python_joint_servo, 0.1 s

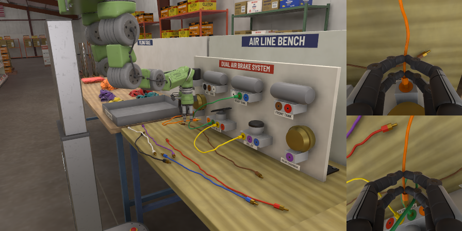R joints -31 2 62 29 37 -114 8, 498 47 916, 0 0 -100, 50 87 0, 0, tips 19 -9 145, 18 6 144, -18 8 145, -18 -8 145. L joints 3 9 44 42 39 -116 -61, 574 224 893, 1 0 -100, 12 99 0, 0, tips 19 6 145, 18 -5 145, -18 -7 146, -18 9 146. Torso joints 809. Base. Camera -194 -1197 1360, 42 86 -28, 89 -45 -4
right.servo_j([-0.535, 0.036, 1.085, 0.512, 0.651, -1.992, 0.140])
right.gripper.move(0.000)
right.move_thumb(0.019, -0.009, 0.145)
right.move_index(0.018, 0.006, 0.144)
right.move_middle(-0.018, 0.008, 0.145)
right.move_ring(-0.018, -0.008, 0.145)
left.servo_j([0.053, 0.158, 0.761, 0.741, 0.675, -2.022, -1.073])
left.gripper.move(0.000)
left.move_thumb(0.019, 0.006, 0.145)
left.move_index(0.018, -0.005, 0.145)
left.move_middle(-0.018, -0.007, 0.146)
left.move_ring(-0.018, 0.009, 0.146)
torso.move(0.809)
base.move(0.000, 0.000, 0.000)

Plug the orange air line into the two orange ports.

right.servo_j([-0.546, -0.004, 1.146, 0.500, 0.660, -2.009, 0.308])
right.move_thumb(0.019, 0.011, 0.134)
right.move_index(0.018, -0.020, 0.128)
right.move_middle(-0.018, -0.020, 0.128)
right.move_ring(-0.018, 0.020, 0.128)
left.servo_j([0.053, 0.154, 0.763, 0.743, 0.675, -2.025, -1.072])
left.move_thumb(0.019, -0.007, 0.138)
left.move_index(0.018, 0.015, 0.134)
left.move_middle(-0.018, 0.016, 0.134)
left.move_ring(-0.018, -0.015, 0.134)
